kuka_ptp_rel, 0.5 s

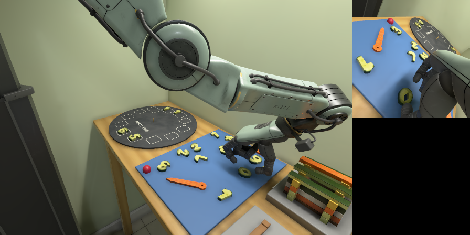R joints -27 34 44 28 -105 -132, 474 288 893, -2 1 -100, -94 35 2, 33, tips 21 21 132, 21 92 134, 8 52 89, -14 48 79. Torso joints 827. Base. Camera 415 -185 1270, -28 85 -44, 95 32 0

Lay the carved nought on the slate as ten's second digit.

PTP_REL {A1 -0.10, A2 3.04, A3 -10.28, A4 -0.82, A5 6.72, A6 -3.34}
GRIP(28.7)
SET_thumb({thumb_x 0.8, thumb_y 1.5, thumb_z -0.9})
SET_index({index_x 0.2, index_y -2.6, index_z -0.9})
SET_middle({middle_x 0.0, middle_y -0.1, middle_z -0.9})
SET_ring({ring_x 0.0, ring_y 0.4, ring_z -1.1})
